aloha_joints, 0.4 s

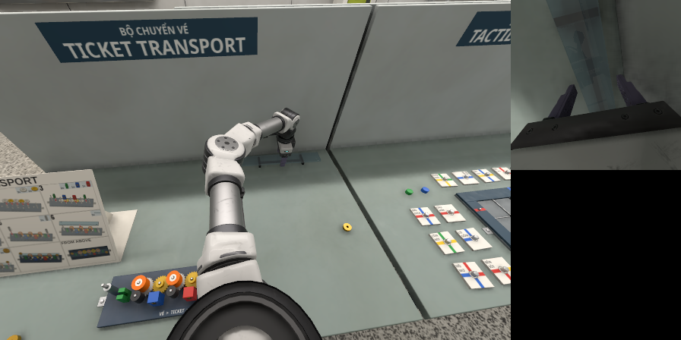R joints -9 90 107 56 87 69 -136, 907 -211 854, 17 -1 -99, 98 -4 17, 74. Torso joints 679. Base. Camera 250 -10 1472, 69 -9 -72, -12 -99 0
[-0.153, 1.578, 1.860, 0.982, 1.524, 1.211, -2.376, 0.67, 0.679, 0.000, 0.000, 0.000]

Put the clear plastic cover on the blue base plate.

[-0.142, 1.558, 1.867, 0.957, 1.531, 1.195, -2.367, 0.30, 0.679, 0.000, 0.000, 0.000]
